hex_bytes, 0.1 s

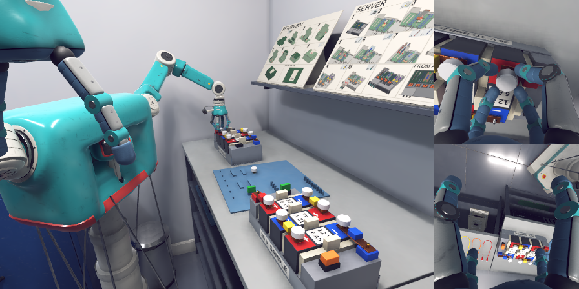R -151 65 207, 0 100 0, 27 0 96, 126, tips 0 -73 123, 72 0 123, 0 72 123, -72 0 123. L -4 351 1288, 0 100 0, -96 0 29, 32, tips 0 23 123, 23 0 123, 0 -23 123, -23 0 123. Base. Camera 1341, -2 32 95, 100 7 0

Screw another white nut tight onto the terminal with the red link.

8008008008008008000008008008008008008008008008008008008007F67FB809800800800BE0800800800800800800800800800800800800800800800
